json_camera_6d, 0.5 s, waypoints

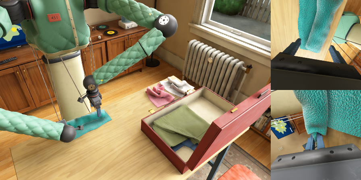R -437 222 1171, -46 1 89, 31 94 15, 8. L -245 122 1218, -1 78 63, -54 -53 65, 94. Base. Camera 939, 1 -78 -63
{"right": {"position": [-0.437, 0.222, 1.171], "rotation": [0.831, -0.346, 0.435, 0.313, 0.938, 0.147], "gripper": 0.008}, "left": {"position": [-0.245, 0.122, 1.218], "rotation": [-0.843, 0.335, -0.421, -0.538, -0.533, 0.653], "gripper": 0.094}, "base": [0.000, 0.000, 0.000]}

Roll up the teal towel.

{"right": {"position": [-0.439, 0.220, 1.168], "rotation": [0.831, -0.345, 0.436, 0.313, 0.938, 0.147], "gripper": 0.020}, "left": {"position": [-0.245, 0.122, 1.218], "rotation": [-0.843, 0.334, -0.421, -0.538, -0.533, 0.653], "gripper": 0.094}, "base": [0.000, 0.000, 0.000]}
